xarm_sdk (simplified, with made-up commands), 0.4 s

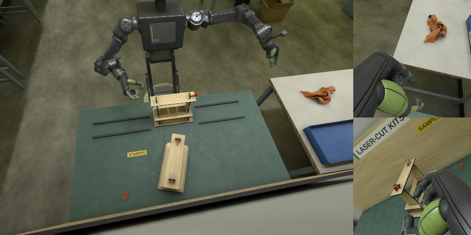R 530 -167 331, 37 88 -31, 92 -38 1, 20, tips 17 22 106, 17 72 108, 6 43 74, -10 40 66, -22 39 59. L 408 655 305, 64 13 -76, 44 -87 22, 16, tips 15 -25 126, 15 -70 127, 7 -43 74, -10 -40 66, -21 -39 60. Base. Camera 1052 -108 1050, -44 11 -89, 17 98 4
right.set_servo_cartesian([530.0, -167.2, 330.7, 179.0, -71.8, 68.4])
right.set_gripper_position(179)
right.move_thumb(16.8, 22.3, 106.3)
right.move_index(16.8, 71.6, 107.6)
right.move_middle(6.3, 43.4, 74.2)
right.move_ring(-10.1, 40.0, 65.9)
right.move_little(-21.5, 39.0, 59.4)
left.set_servo_cartesian([408.1, 655.0, 305.1, 164.1, -38.2, 36.6])
left.set_gripper_position(145)
left.move_thumb(14.7, -25.4, 125.8)
left.move_index(14.9, -70.1, 127.1)
left.move_middle(6.6, -43.5, 74.2)
left.move_ring(-10.0, -40.3, 66.2)
left.move_little(-21.5, -39.0, 59.8)
base.move(0.0, 0.0, 0.0)

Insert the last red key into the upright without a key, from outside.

right.set_gripper_position(181)
right.move_thumb(17.5, 22.2, 106.4)
right.move_index(16.8, 71.7, 107.5)
right.move_middle(6.3, 43.4, 74.3)
right.move_ring(-10.2, 40.2, 65.5)
right.move_little(-21.3, 39.1, 59.5)
left.set_gripper_position(632)
left.move_thumb(15.5, 12.4, 123.5)
left.move_index(15.5, -106.0, 123.9)
left.move_middle(6.6, -43.5, 73.5)
left.move_ring(-10.1, -40.3, 65.6)
left.move_little(-20.9, -39.0, 59.1)
